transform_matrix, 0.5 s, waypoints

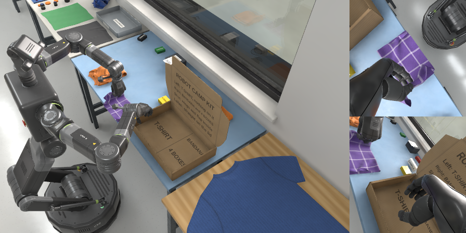R 427 -242 191, 8 6 -100, 79 61 10, 39, tips 15 20 124, 21 74 126, 4 74 126, -13 75 122, -28 76 109. L 428 120 112, -3 70 -72, -3 72 70, 0, tips 16 -45 122, 21 -59 126, 4 -57 124, -12 -53 121, -27 -55 109. Base. Camera -55 -1234 1385, 39 55 -74, 82 -57 1
right matrix: -0.610 0.789 0.077 0.427 0.793 0.607 0.062 -0.242 0.002 0.099 -0.995 0.191; gripper: 0.039; thumb: 0.015 0.020 0.124; index: 0.021 0.074 0.126; middle: 0.004 0.074 0.126; ring: -0.013 0.075 0.122; little: -0.028 0.076 0.109
left matrix: -0.999 -0.035 -0.034 0.428 -0.049 0.717 0.695 0.120 0.000 0.696 -0.718 0.112; gripper: 0.000; thumb: 0.016 -0.045 0.122; index: 0.021 -0.059 0.126; middle: 0.004 -0.057 0.124; ring: -0.012 -0.053 0.121; little: -0.027 -0.055 0.109
base: 0.000 0.000 0.000

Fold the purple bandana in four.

right matrix: -0.610 0.789 0.078 0.427 0.792 0.607 0.062 -0.242 0.002 0.100 -0.995 0.191; ring: -0.013 0.074 0.122
left matrix: -0.999 -0.020 -0.039 0.432 -0.044 0.507 0.861 0.068 0.002 0.862 -0.507 0.103; thumb: 0.019 -0.071 0.108; index: 0.019 -0.040 0.118; middle: 0.005 -0.049 0.121; little: -0.027 -0.054 0.109
